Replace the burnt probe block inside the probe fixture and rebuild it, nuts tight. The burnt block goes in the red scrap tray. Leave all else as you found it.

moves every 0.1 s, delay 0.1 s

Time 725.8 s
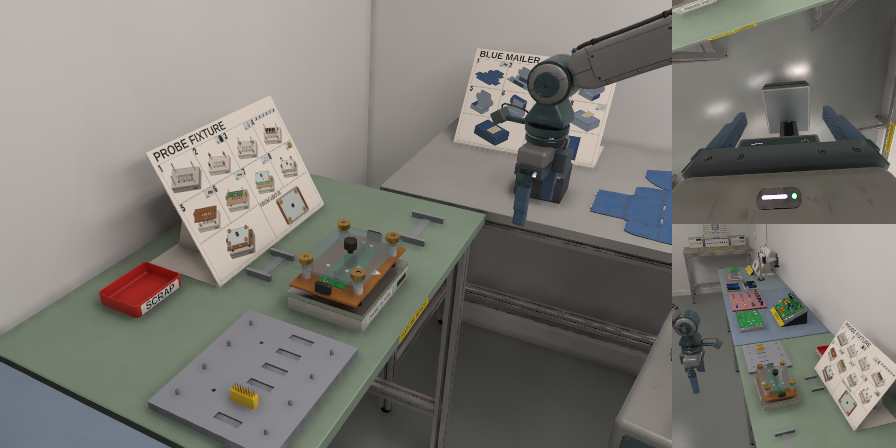C529 R586626495500600500561500579110e649533445

hold
R500498500
R500492500e500492500
R500484500e500483500
R500476500e500477500
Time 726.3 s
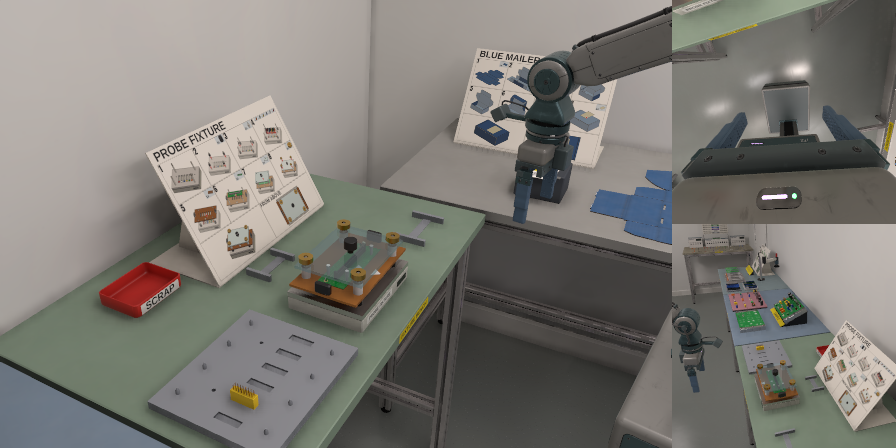C529 R586624495501600500561500579110e649532444

R500472500e502477499
R500473500e502478499
R500477500e500479499
R500480500e499479500
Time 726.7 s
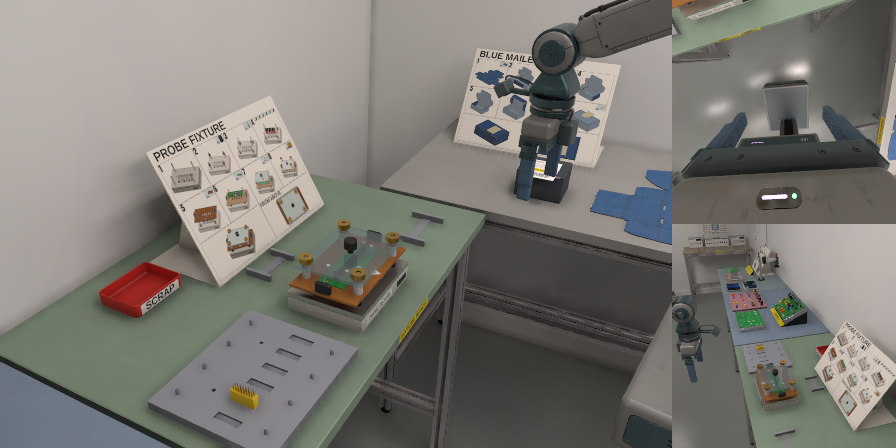C529 R586613495500600500561500579110e649523444

R500479500e500479500
R500479500e500479500
R500480501e500479501
R500482500e499479501
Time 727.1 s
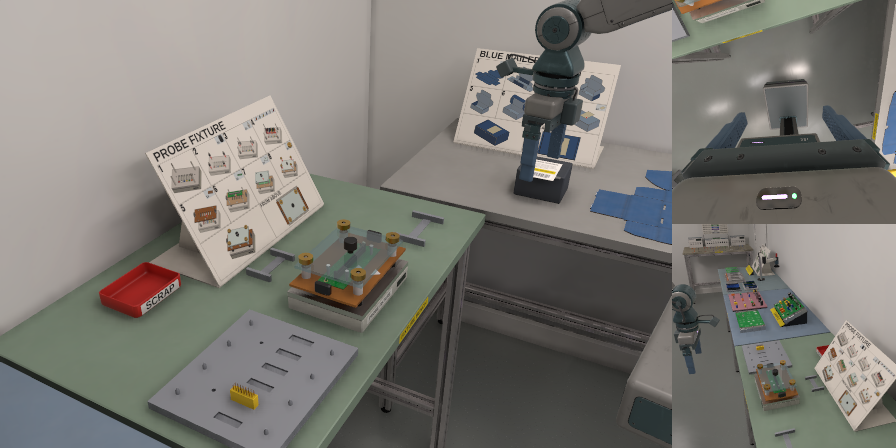C529 R586603495500600500562500579110e649512444

R500486500e498479501
R501492500e498487501
R500498500
hold
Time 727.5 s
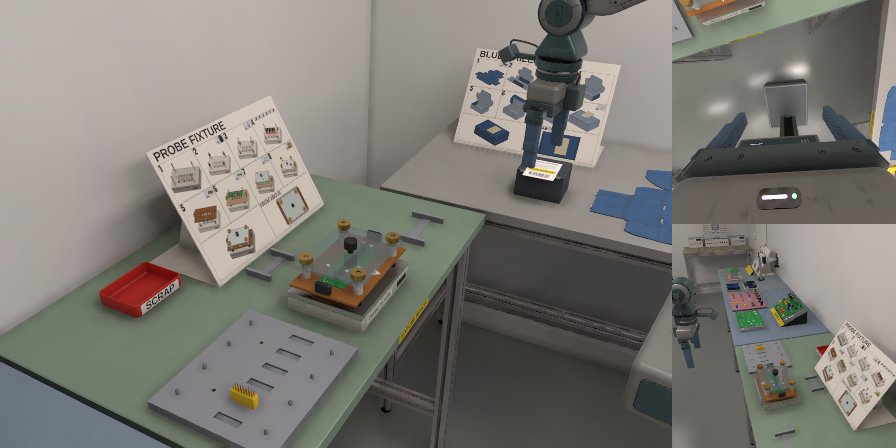C529 R586600495501600500561500579110e649506445

hold
hold
hold
B506500505
B517500514
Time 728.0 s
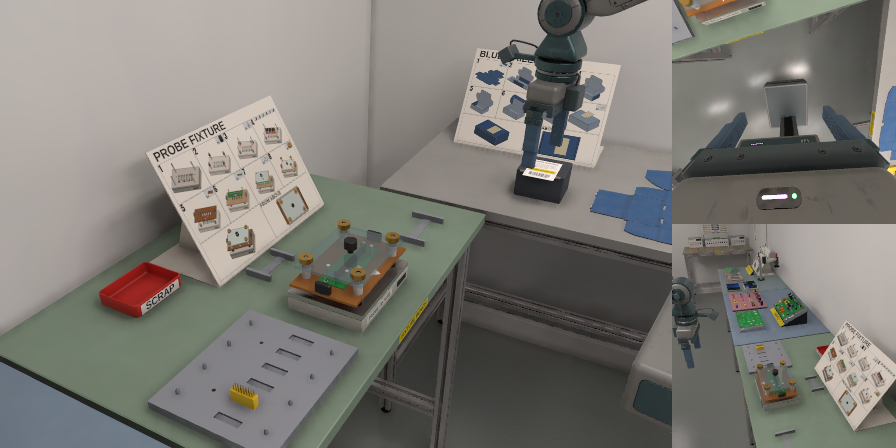C529 R586600495500600500561500579110e649506445

B530501527
R497501501 B542501538
B553502546
B561503552
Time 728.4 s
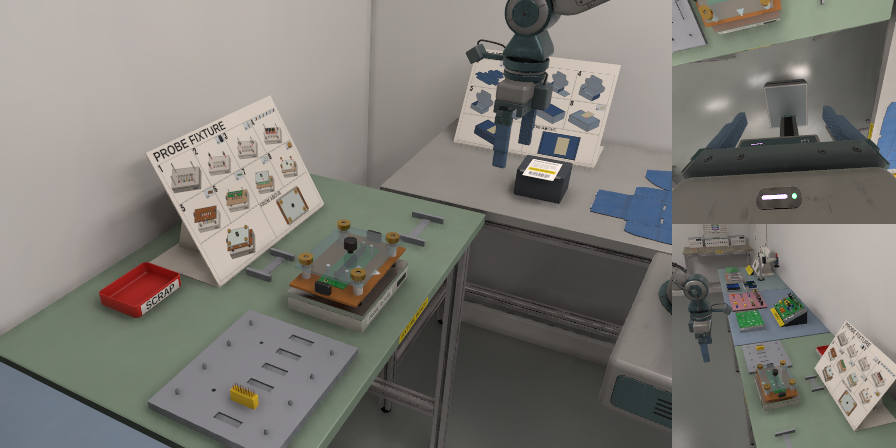C529 R570599496500600500555500584110e639506450

B565504557
B567504558
B566503555
B562503552
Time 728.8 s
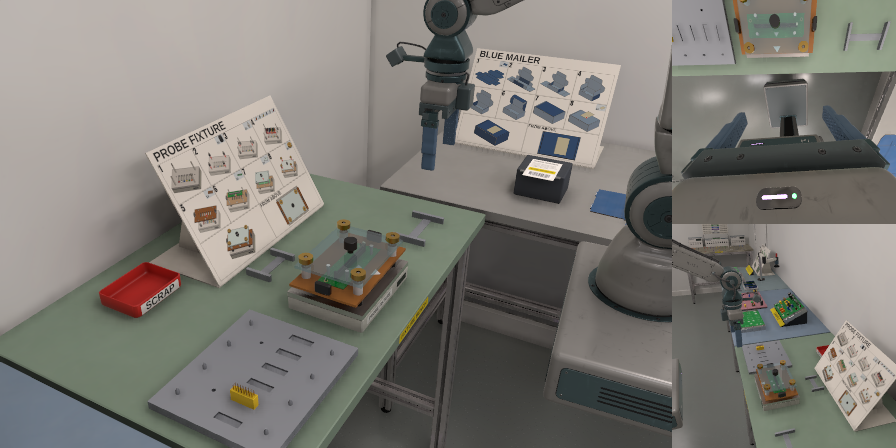C529 R538599494501600500540500591110e615506460

B555503547
B546502540
B535501528
B522501517
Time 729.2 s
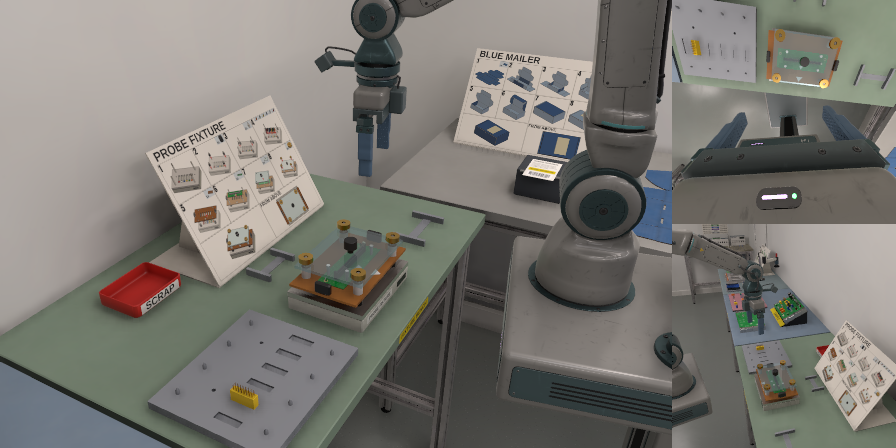C529 R513600489501600500528500596110e592506465

hold
R502499500
hold
hold
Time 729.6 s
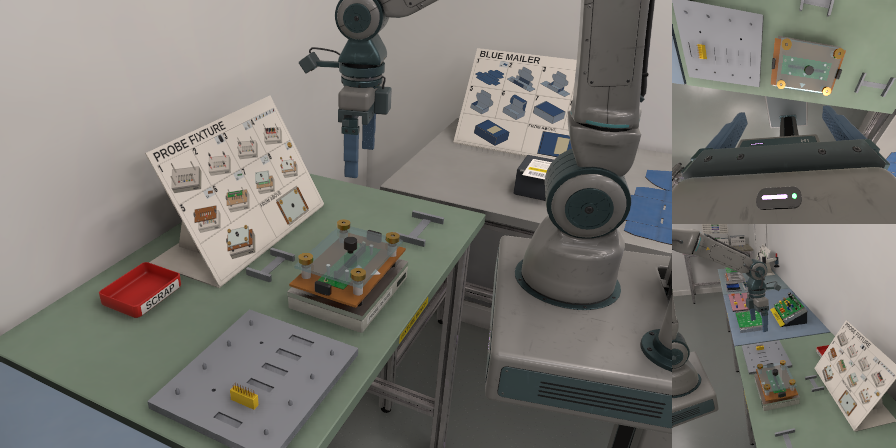C529 R509599488501600500526500596110e586506466

hold
hold
R501499500500502500460
R500495501500513500460
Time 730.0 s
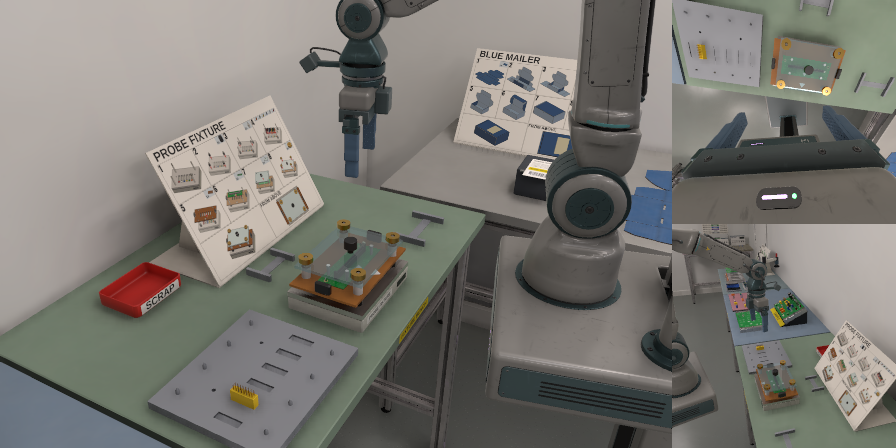C529 R509599489501600500527500596089e586506466

R501492502500527500460
R503495505500541500472
R505501508500551500500
R507510512500555500500
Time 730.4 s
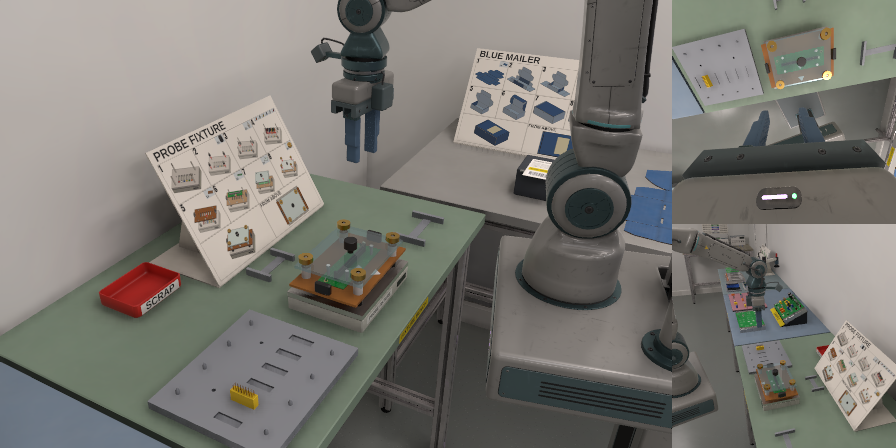C529 R510598490501600500572500569042e588506466

R509518516500556500500
R512525520500556500500
R513529524500557500500
R515531526500557500500
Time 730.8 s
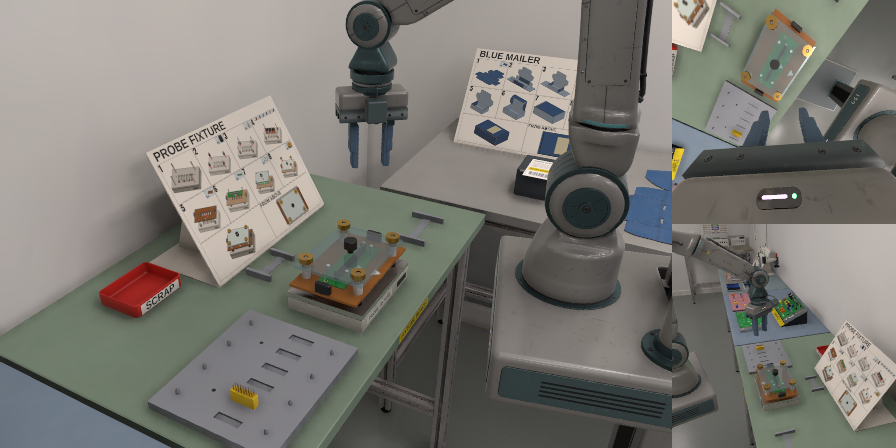C529 R515607498501600500600499496042e585506467

R516532526501556500500
R516532525501556500500
R515532525500556500500
R515532526500556501500
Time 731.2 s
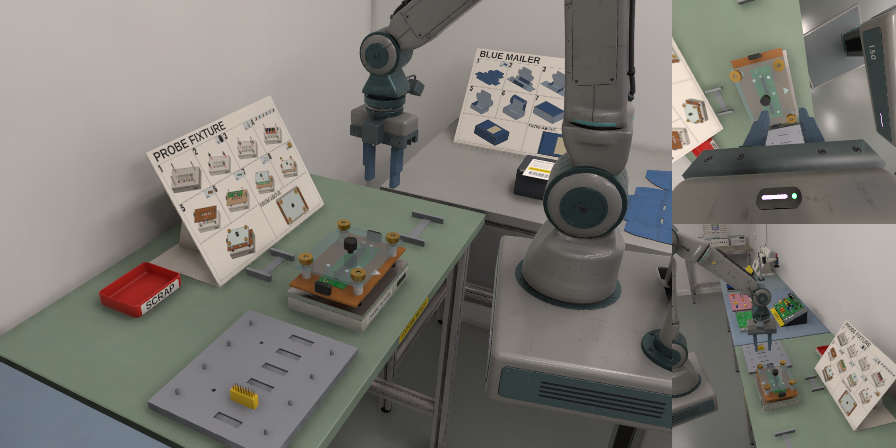C529 R521621508501600500566499425042e579507472

R515533525501556500500
R513535521501556500500
R510537516500556500500
R506535511500556501500
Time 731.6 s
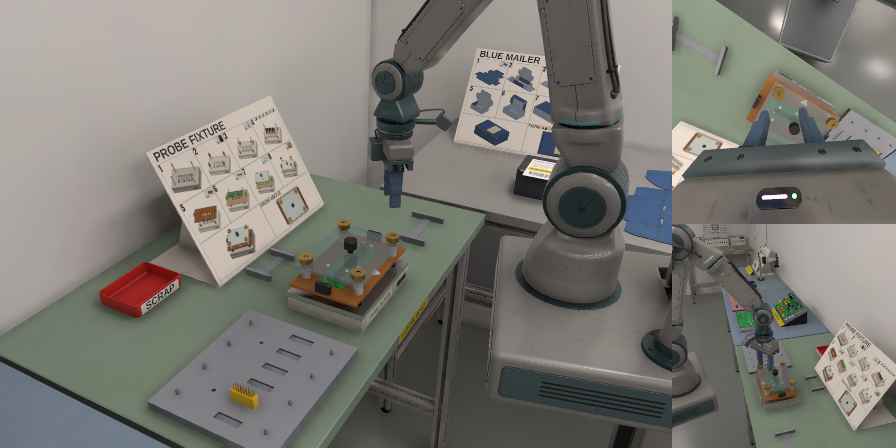C529 R527635517501600500492500400042e569510478

R503531505500554500500
R501524501500547500500e472510501
R500518500500536500500e474509494
R500512500501521500500e481507493
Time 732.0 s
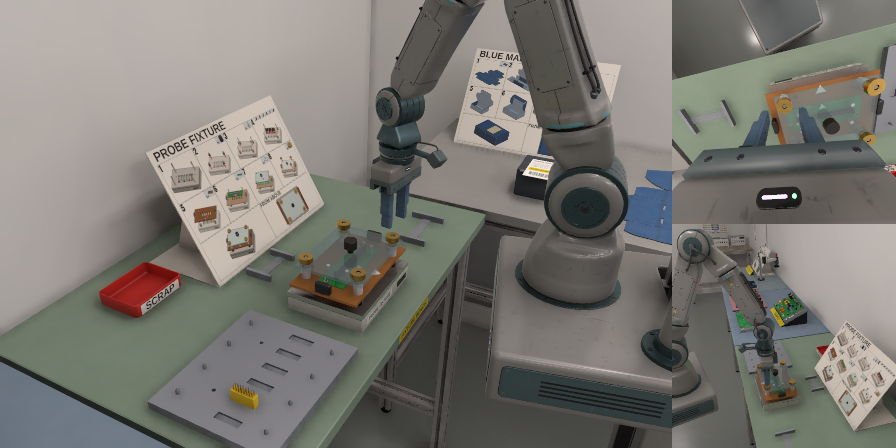C529 R527645519500600499435500424042e560514480

R501508500e488504496
hold
R500501500
hold
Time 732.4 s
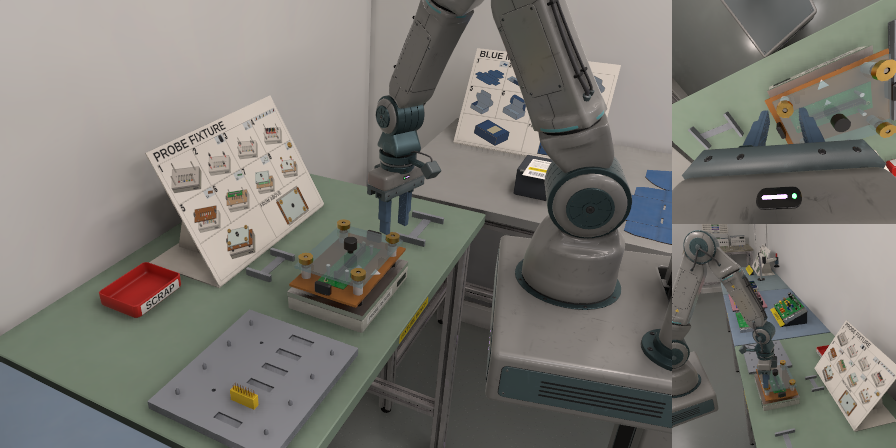C529 R528648519500600500427500432042e554516478

hold
R500507500
R500515499e484508502
R500518499e481510502
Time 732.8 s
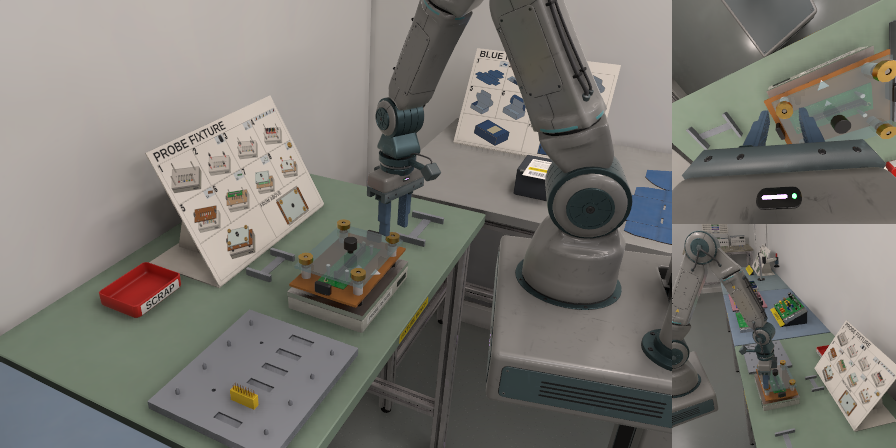C529 R528650518500600500427500432042e553516479

R500514500500500500481e485509503
R501508500
hold
hold
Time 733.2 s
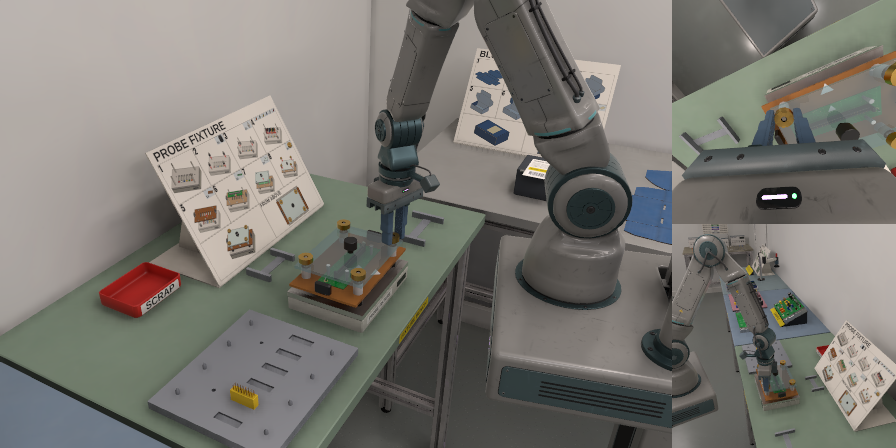C529 R527654518500600500427500432026e547519480

R500501500500496500500
R500501501500475500496
R500501501500452500500
R500501500500439500500
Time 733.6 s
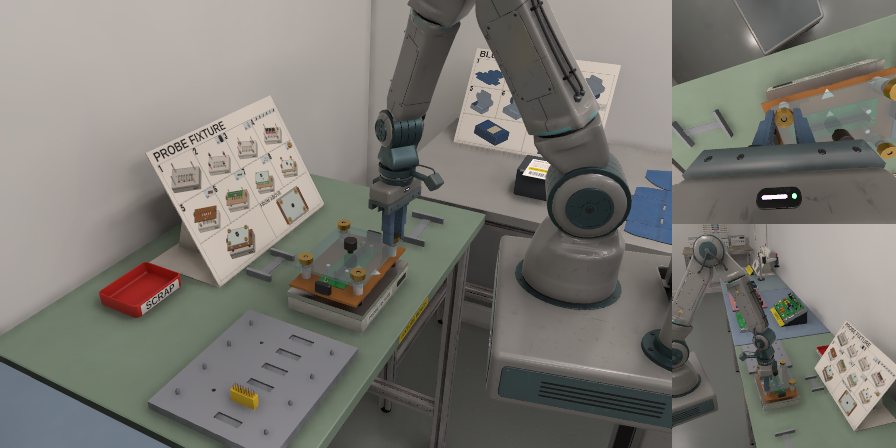C529 R527654518500600500453500412026e549519482

R499501500500437500500
R499501500500436500500
R499501500500436500500
R499501499500436500500
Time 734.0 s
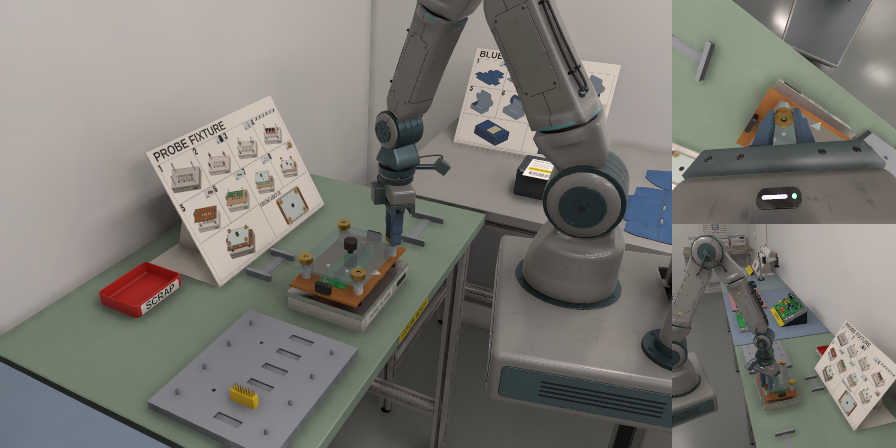C529 R528654519501600500529500404026e552518486

R499500499500436500500
R499500498500436500500e514500517
R499500498500436500500
R499500498499436500500
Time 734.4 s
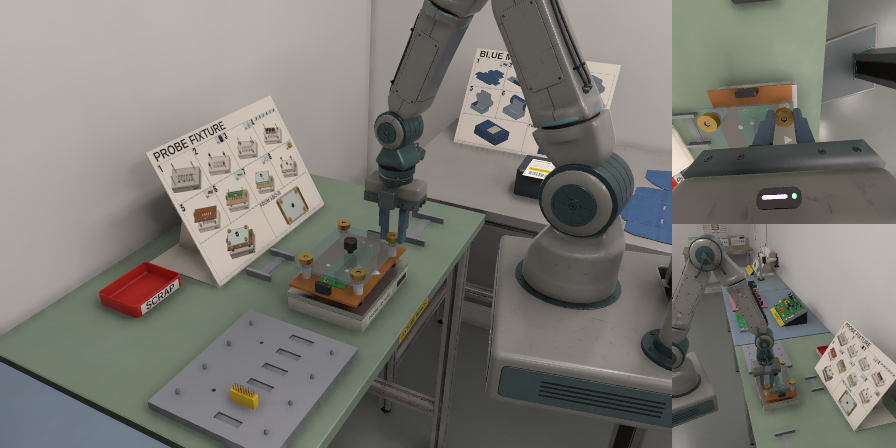C529 R527654519501600501593500463026e557517491

R499500498499436500500
R500500498500436500500
R500500498500436500500
R500500498500437500500
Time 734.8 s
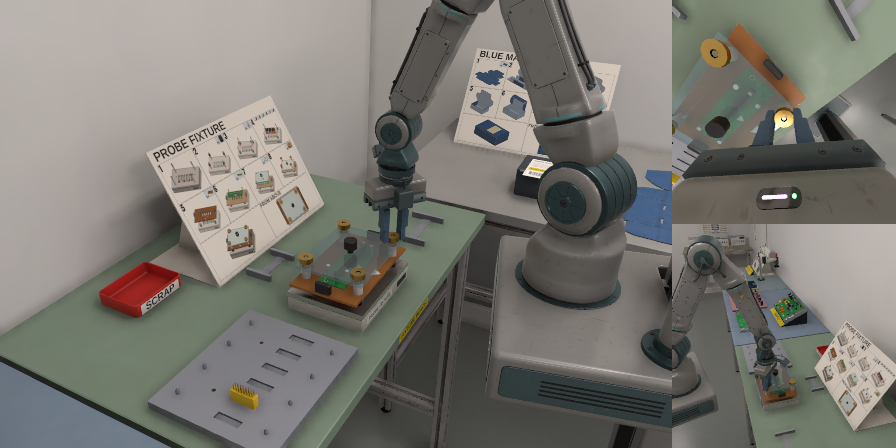C529 R527654519500600500581500559026e563518499

R500500498500437500500
R500500498500436500500
R500499499500436500500
R500499499500436500500e516505519
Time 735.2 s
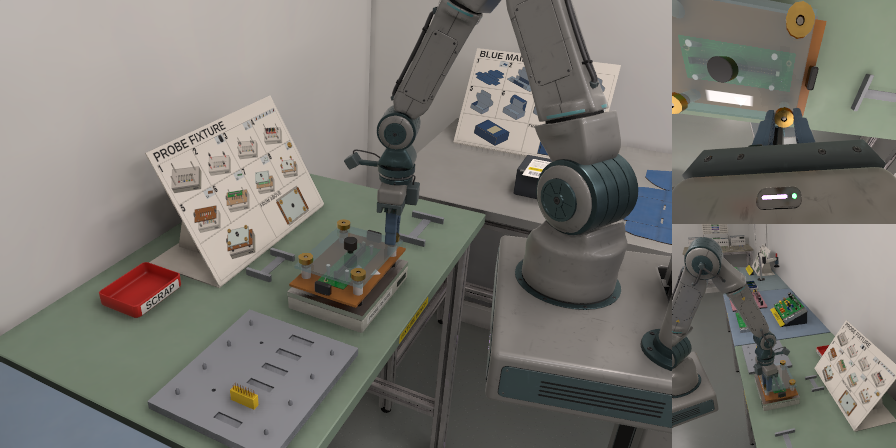C529 R527654519500600500504500600026e568519505

R500499499500436500500
R500499499500437501500
R500499500500437501500
R500499500501437501500
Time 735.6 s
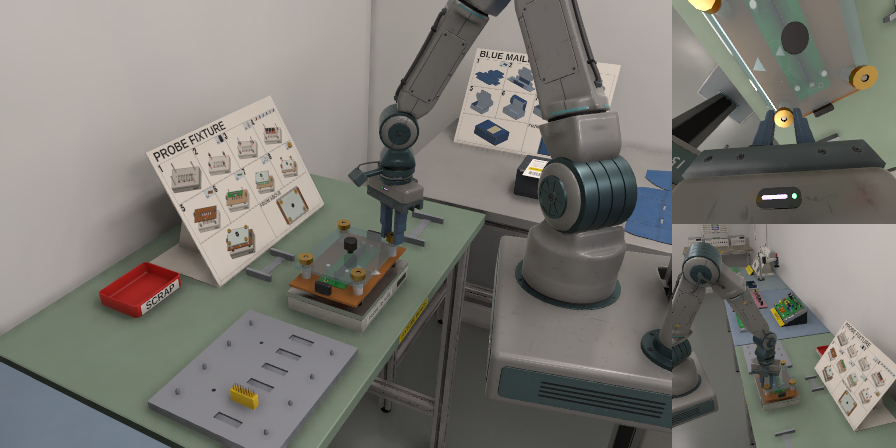C529 R527655518501600499424501565026e574522513

R500499500501437501500
R500499500501438501500e518511522
R500499500500438501500
R499498500500437501500
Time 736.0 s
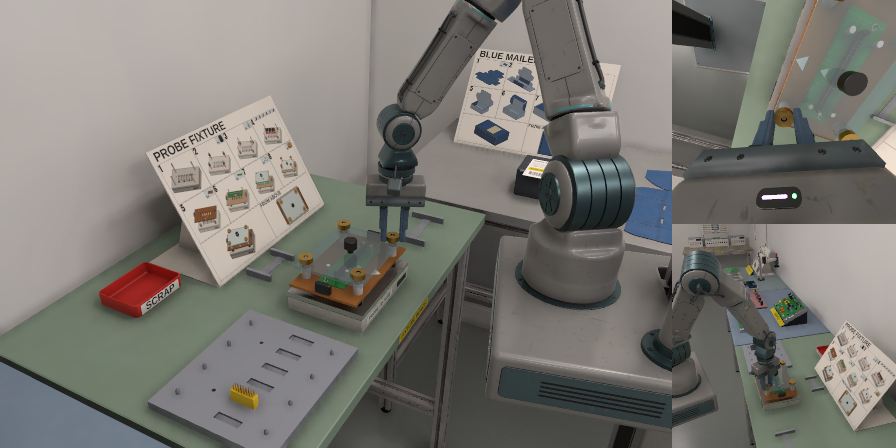C529 R528655518501600500400501493026e579525519

R499498500500439501500
R499498501500452501500
R499498500500468501514
R499498500500484501509
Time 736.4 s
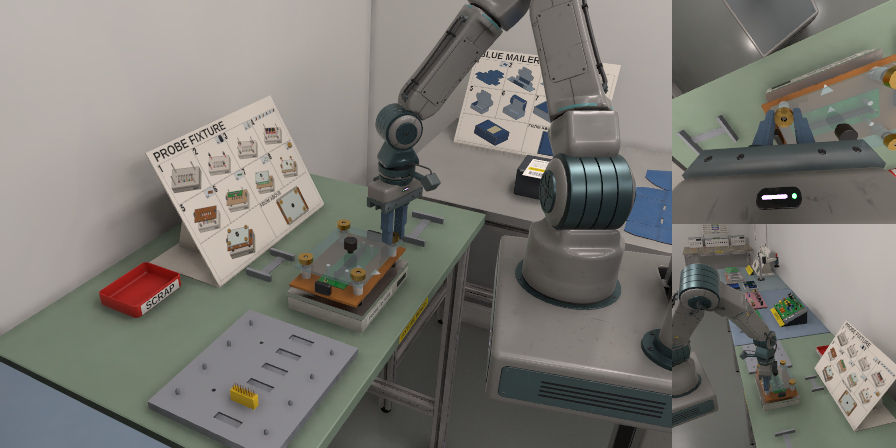C529 R528655518501600500436501423028e586531528

R499498500500494501500
R500500500
hold
hold
R500501500500525500500
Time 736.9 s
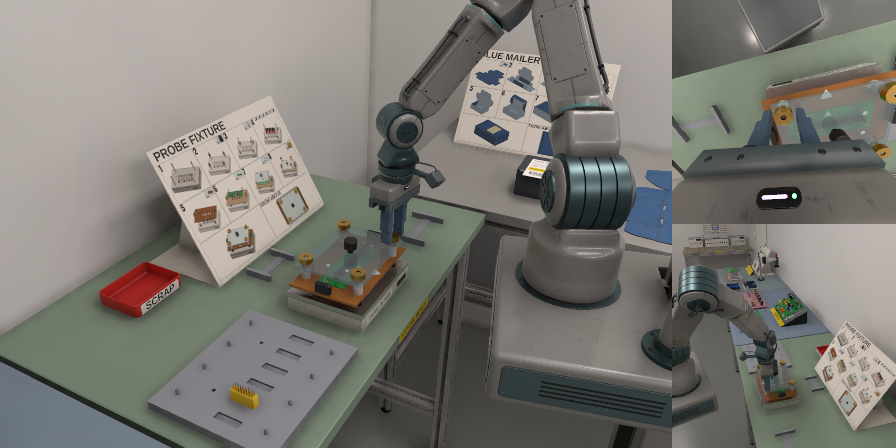C529 R527654518500600500440500420035e586531528

R500501500500550499500
R499500499499562499500
R499500499499563500500e486487480
R501500500500563500500
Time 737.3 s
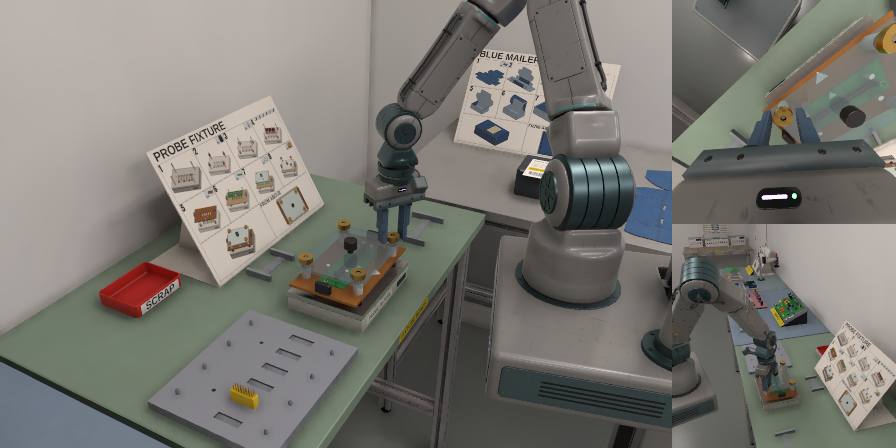C529 R527654518501600500407501464035e582527523

R501500500500563500500
R500499499500563500500
R500500500499562499500
R500500500499562499500
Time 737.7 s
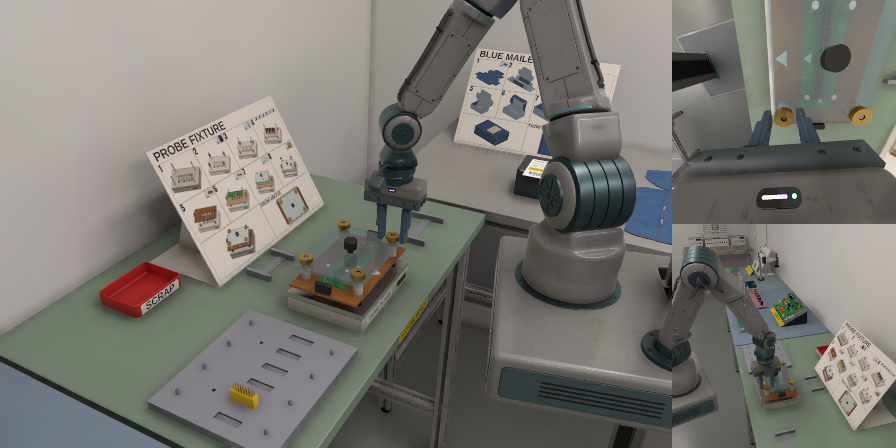C529 R527654518500600500420500560035e574521511

R500500500499563500500e487494485
R500500500500563500500
R501500500500563499500
R500500500500562499500
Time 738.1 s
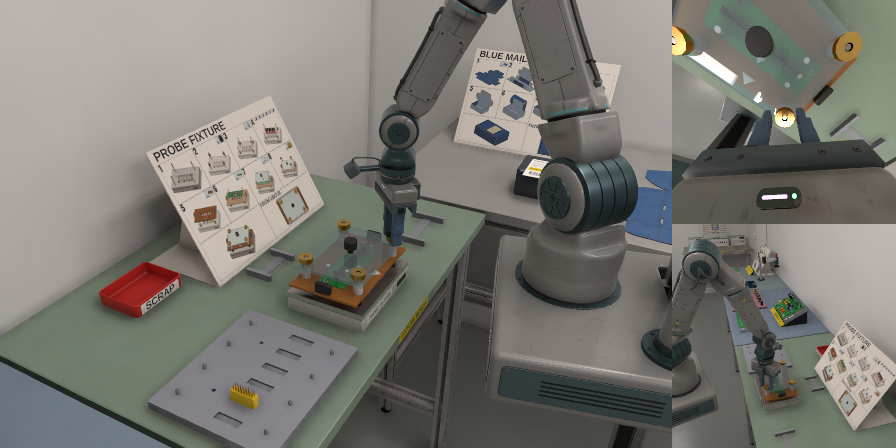C529 R528654518500600500497500600035e568519505

R500500500500562500500
R500500500500562500500
R500500500499563500500e491499489
R500500500499563500500
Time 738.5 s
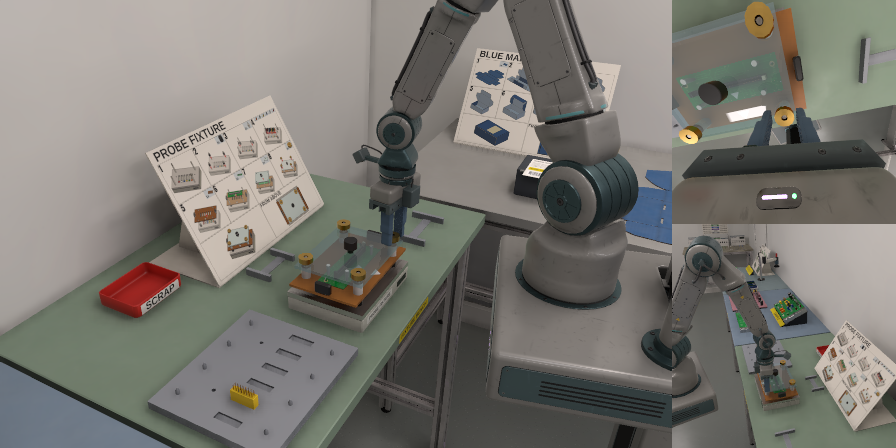C529 R527654518500600500576499565035e563518498

R501500501500563500500
R500500500500562500500
R500501499500562500500
R500501500500562500500
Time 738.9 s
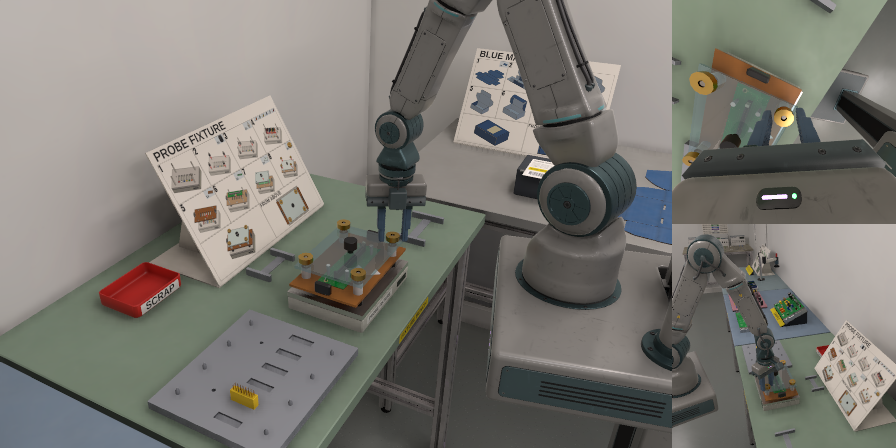C529 R527654518500600500598500481035e558517493

R501500500500562499500
R500500500500563500500e491501489
R500500500500563500500
R501500500500562500500
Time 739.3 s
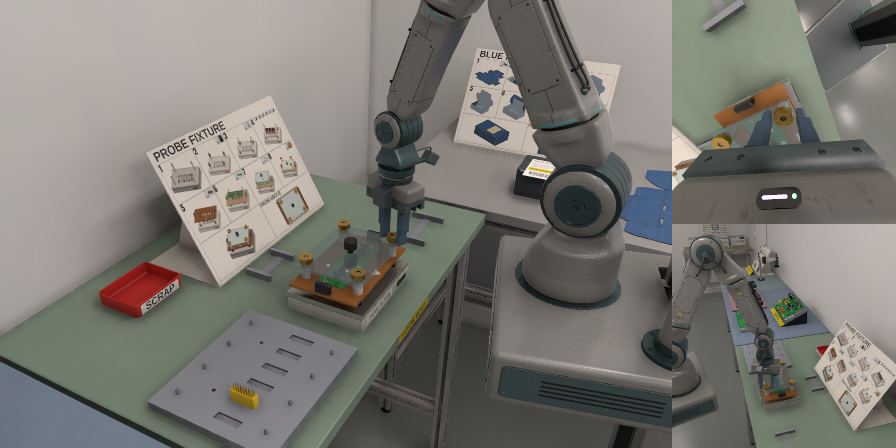C529 R527654518500600500546500411035e554518488

R500500500500562500500
R500500500500563500500
R500500501500560500500
R500500500500547500500
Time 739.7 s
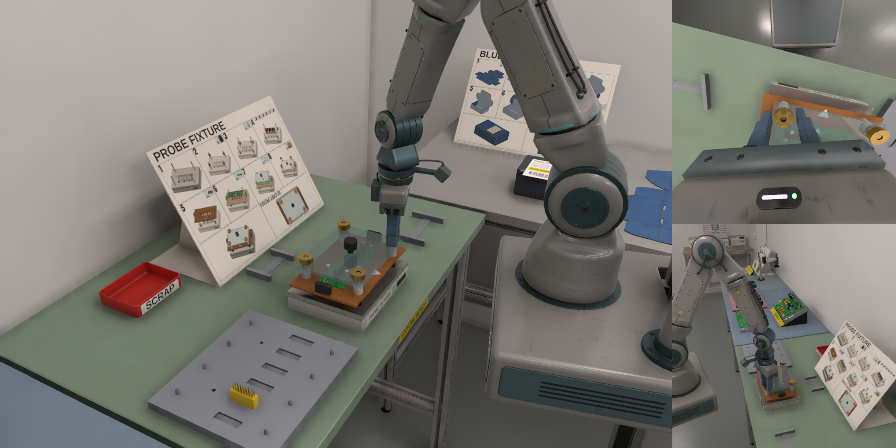C529 R527654518500600500459500409035e549519482

R500501500500532500489
R500500500500517500500
hold
R500500500500500500496
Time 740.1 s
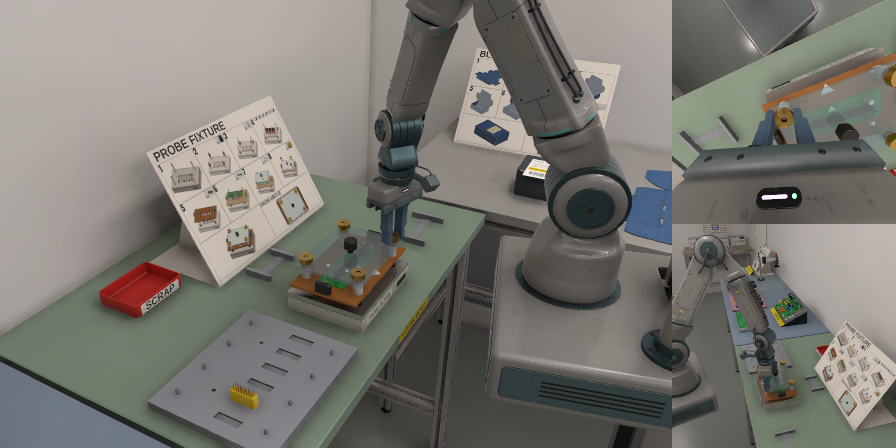C529 R527654518500600500426500432026e547519479

R500500500500495500500
R500500500500475500500
R500500500500452500500
R500500500500440500500
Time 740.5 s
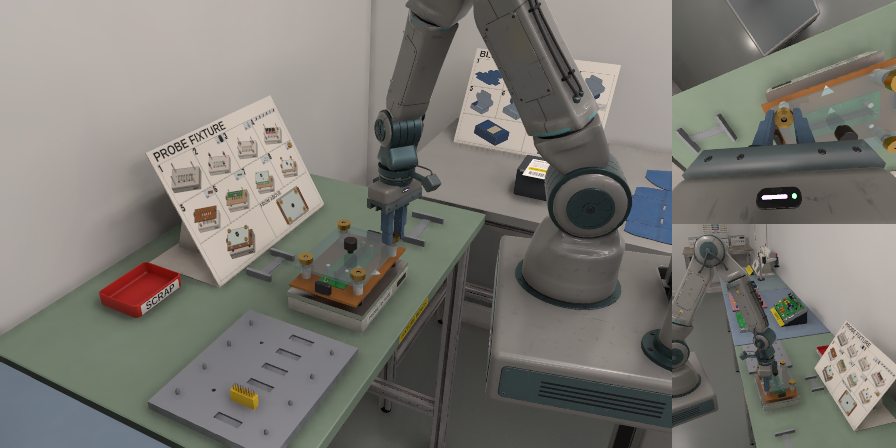C529 R527654518500600500436500423026e547519480

R500500500500437500500
R500500500500437500500
R500500500500437500500
R500500499500438500500
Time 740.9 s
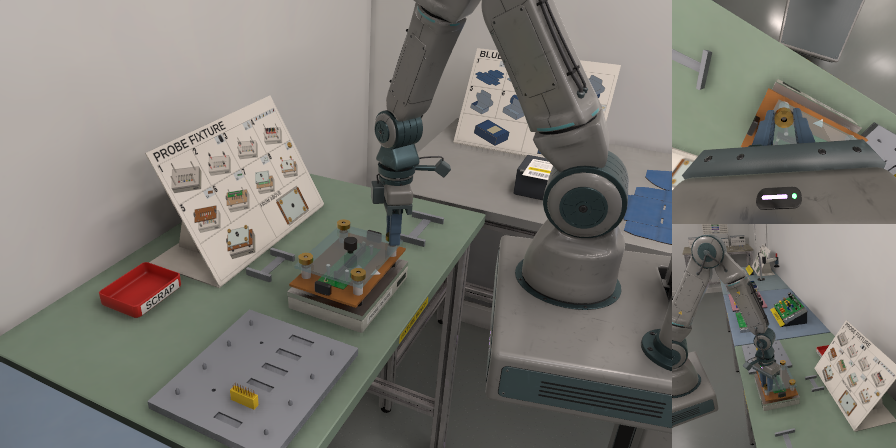C529 R527654519501600500519500402026e552518486

R500500499500438500500
R500500499500437500500
R500500499500437500500e514500517
R500500498500437500500
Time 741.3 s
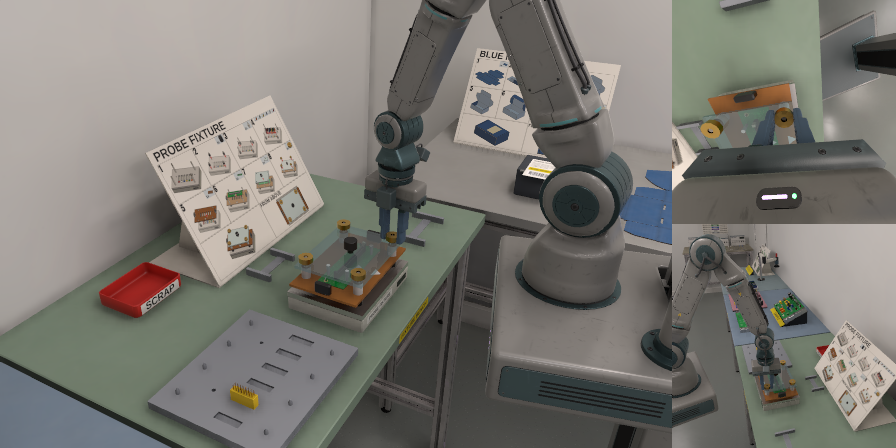C529 R527654519501600501588500453026e556518491

R500500498499437500500
R500500498499437500500
R500500498500438500500
R500500498500438500500
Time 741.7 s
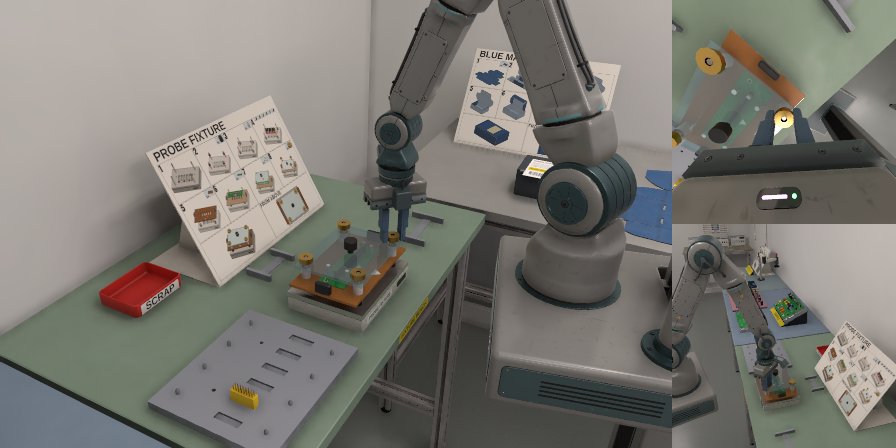C529 R527654519500600500586499550026e563518498

R501500498500437500500
R501500498500437500500
R501500499500437500500
R501500499500438500500
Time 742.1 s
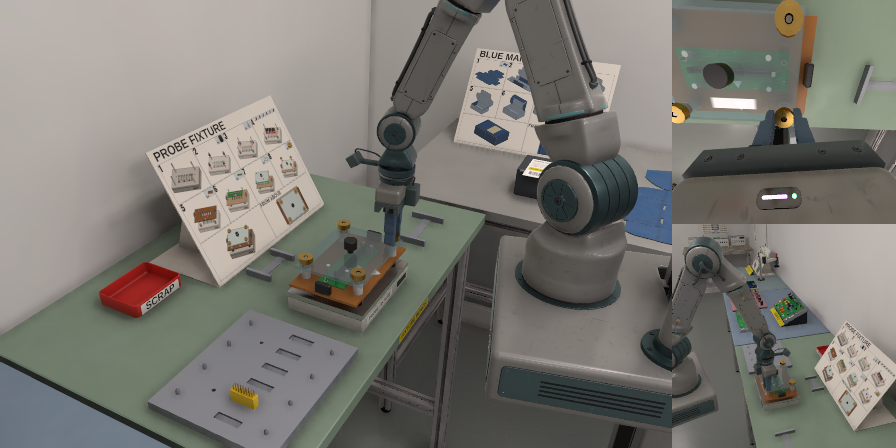C529 R527655519500600500515500599026e568519504

R501500499500438500500
R501500499500437500500e516507520
R501500500500437500500
R501500500500438500500
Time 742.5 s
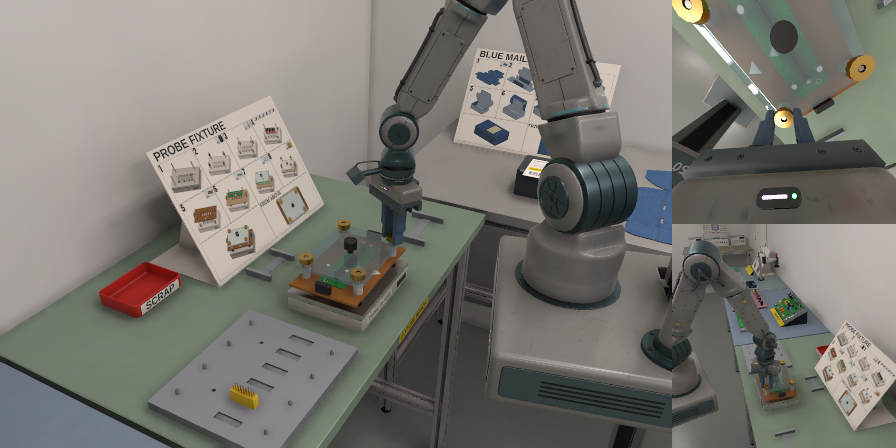C529 R527655518500600500440500580026e572521510

R501500500501438501500
R501500500501437501500
R501500500500437501500e517512523
R501500500500438500500
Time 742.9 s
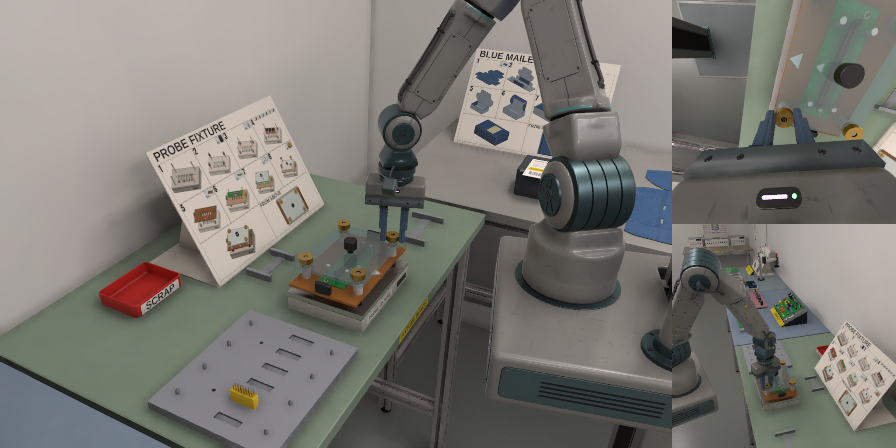C529 R528655518501600500400501492026e580525520

R500500500501440500500
R500500501501452501500e515513517
R500500500500467501515
R500500500500484500509
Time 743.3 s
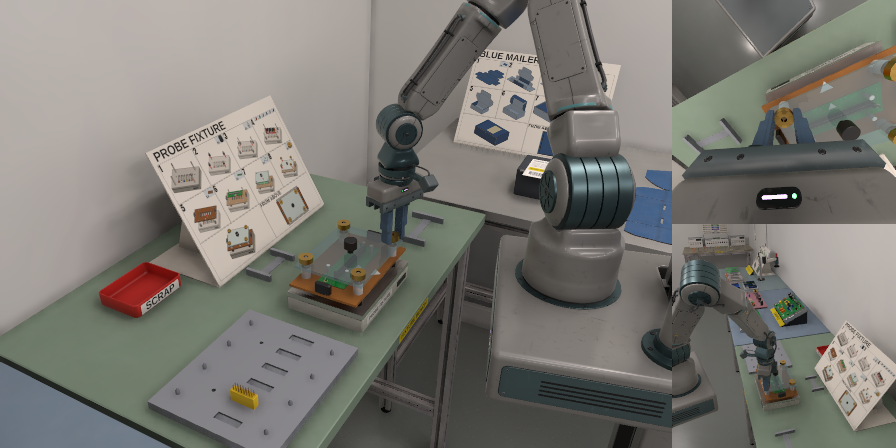C529 R528655518501600500433500426026e585531527

R500500500500495500500
hold
hold
hold
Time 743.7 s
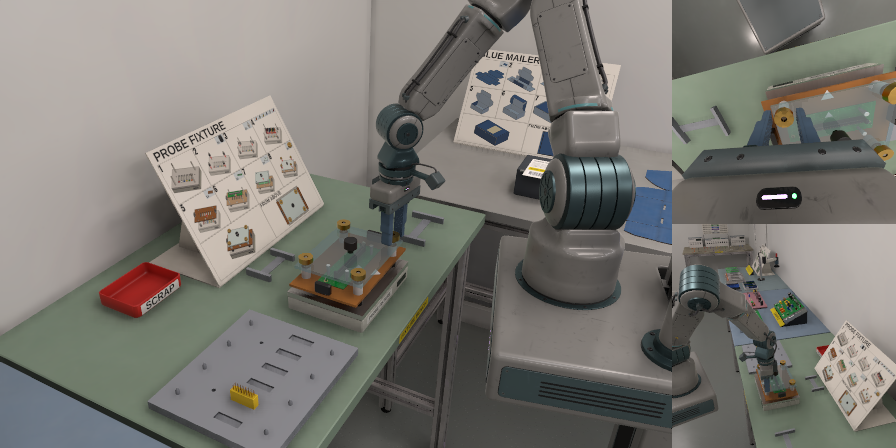C529 R528655518501600500440500420035e586531528

R500500500500525500500
R500500500499550500500
R499500499499562500500
R499500499499562500500
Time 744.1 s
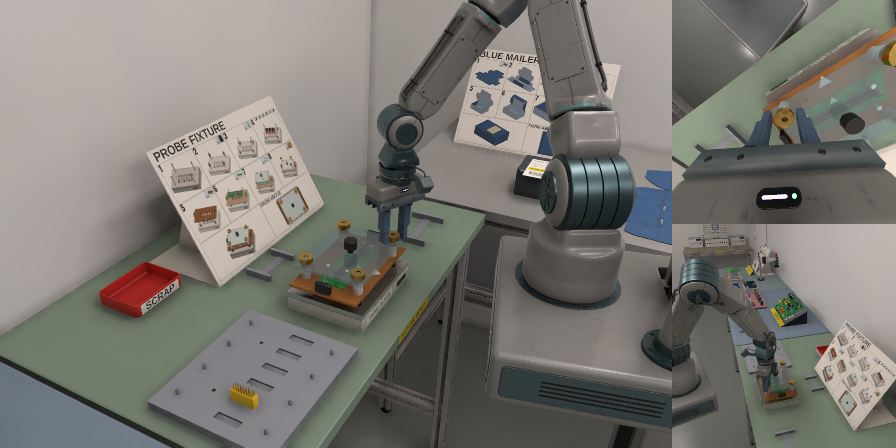C529 R528655518500600499411500454035e583528524

R500499500500562500500e484488480
R500499500500563499500
R500500500499563499500
R500500500499563500500
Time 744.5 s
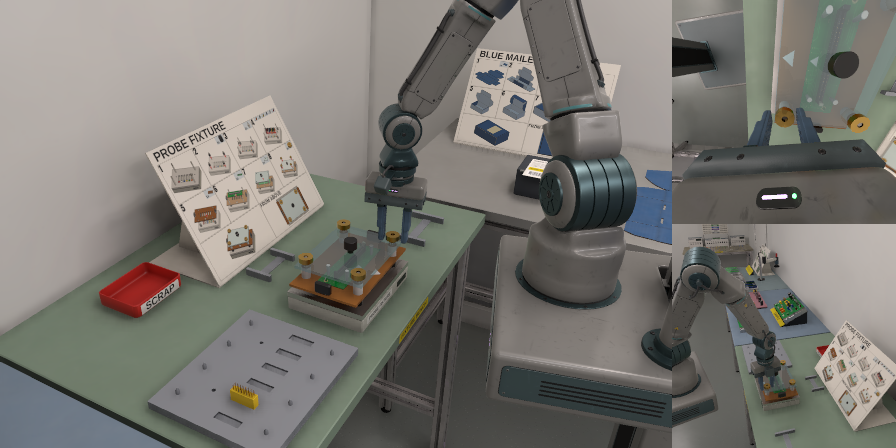C529 R528655518500600500409501541035e577523516

R500500500500562500500
R500499500500562499500
R500500500499563499500
R500500500500563500500
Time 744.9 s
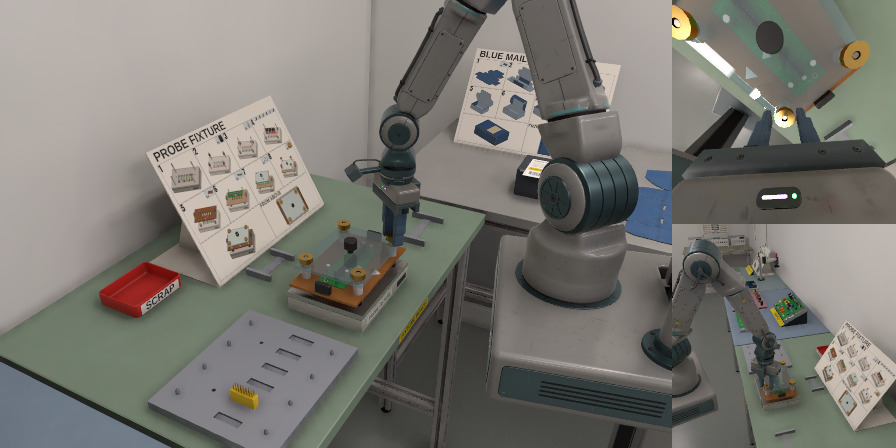C529 R528654518500600500486500599035e569519506

R500500500500562500500e489497485
R500500500500562500500
R500500500499563500500
R500500500499563500500
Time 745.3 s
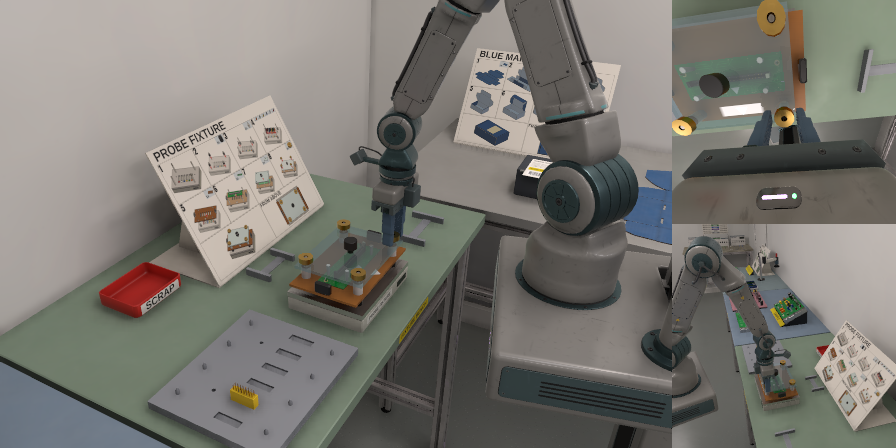C529 R528654519500600500560500580035e565518501

R500499500500562499500
R501500500500562499500
R500500500500563500500
R500500500500563500500e491500489
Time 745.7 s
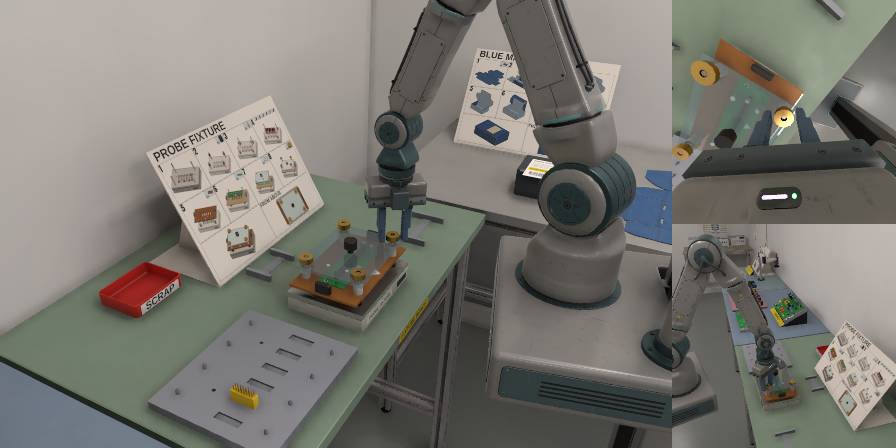C529 R528654518501600500600499503035e560517495

R500500500500562500500
R501500500500562500500
R500500500500562500500
R500500500500563500500
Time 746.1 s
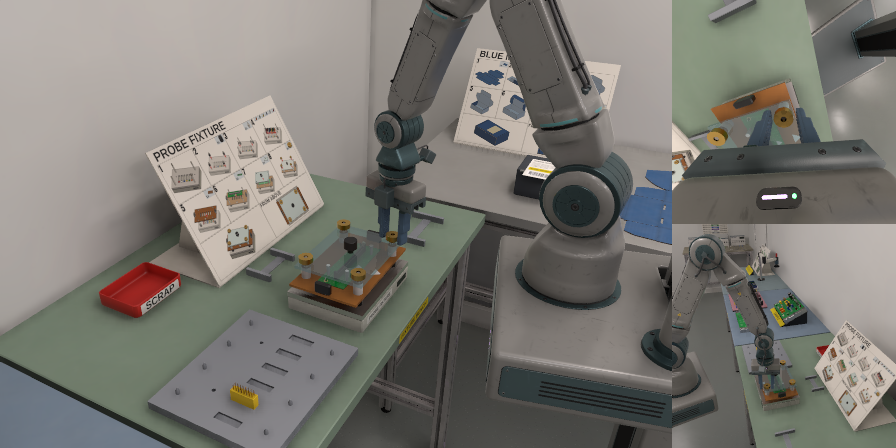C529 R527654518501600500556500417035e555518488

R500500500500563500500
R500500500500562500500
R500500500500562500500e490502488
R500500500500560500500
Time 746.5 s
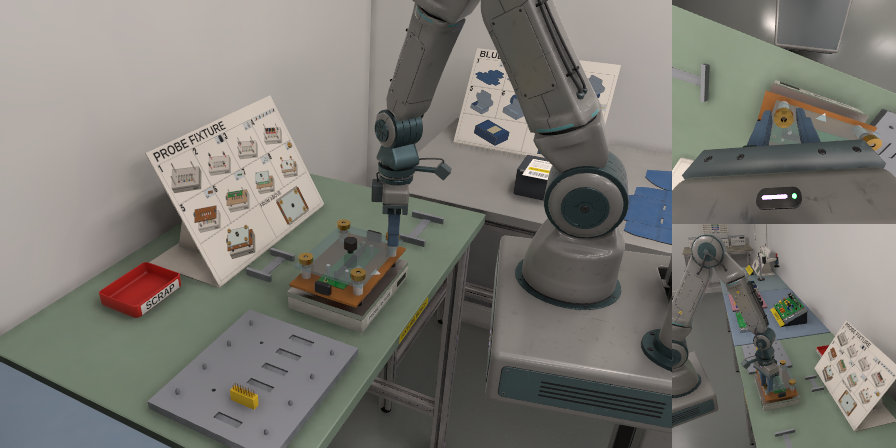C529 R527654518500600500470500405035e550518483

R501500500500548500500
R500500500500532500489
R500500500500516500500
R500500500500502500496
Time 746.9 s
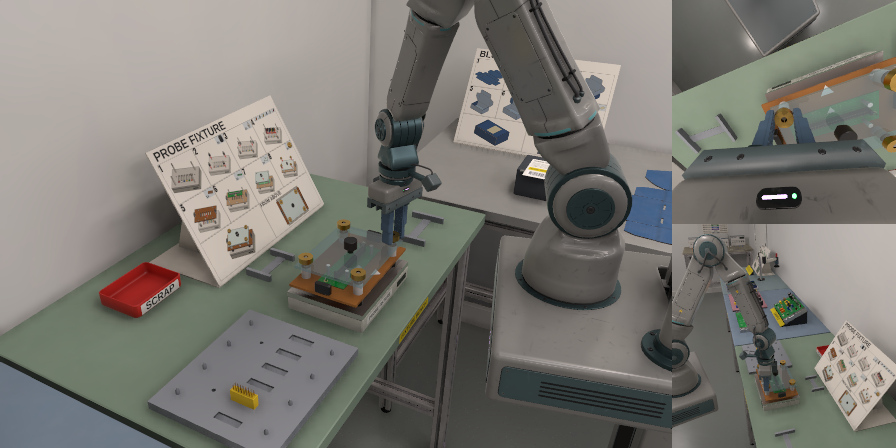C529 R527654518500600500428500430026e547519480

R500500500500476500500
R500500500500452500500
R500500500500439500500
R500499500500437500500
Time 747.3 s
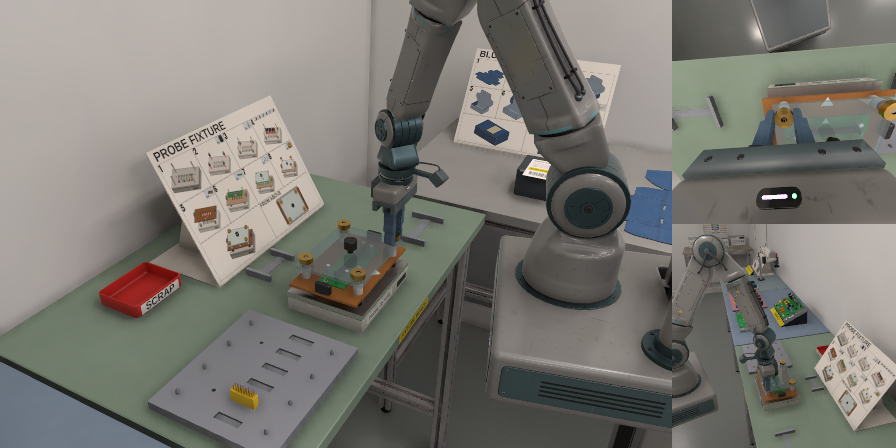C529 R527654518501600500474500403026e550518483

R500499500500437500500
R500499500500438500500
R500499499500438500500
R500499499500437500500
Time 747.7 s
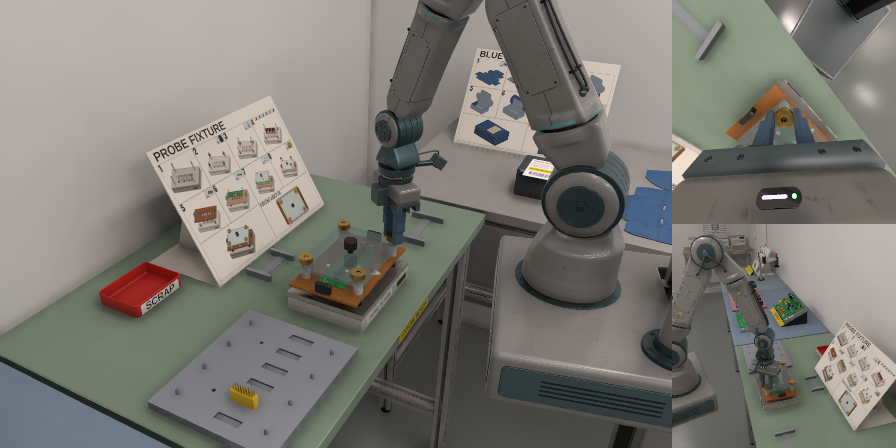C529 R528654519501600500559500419026e554518488

R500499499500437500500
R500499498500437500500
R500499498500438500500
R500499498500438500500
